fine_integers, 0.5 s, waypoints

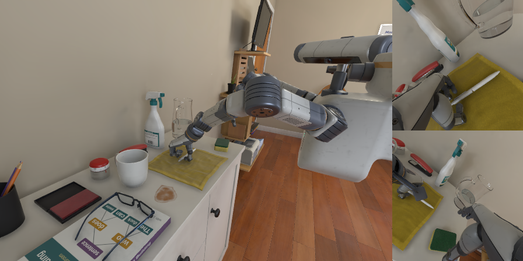R 439 55 143, 0 0 -100, 100 0 0, 96, tips 15 -12 123, 21 106 124, 4 106 125, -13 107 122, -28 104 102. L 532 258 5, 0 -1 -100, -100 2 0, 15, tips 17 -26 106, 17 -68 107, 6 -43 74, -10 -40 66, -21 -39 59. Camera 145 854 396, 45 -83 -34, -87 -49 5
43932,5514,14295,-22228,-22193,-2,9600,1492,-1201,12307,2112,10563,12425,393,10632,12533,-1256,10666,12163,-2816,10435,10224,53172,25794,543,21961,-22334,128,1468,1747,-2590,10627,1733,-6781,10731,598,-4334,7399,-990,-4000,6574,-2138,-3925,5945

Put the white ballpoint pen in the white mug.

43931,5526,14303,-22228,-22194,-2,9600,1492,-1200,12307,2112,10562,12425,393,10631,12533,-1256,10666,12164,-2816,10434,10224,53180,25800,-344,21990,-22315,114,1467,1754,-2581,10628,1729,-6789,10732,595,-4344,7401,-994,-4012,6561,-2107,-3910,6006
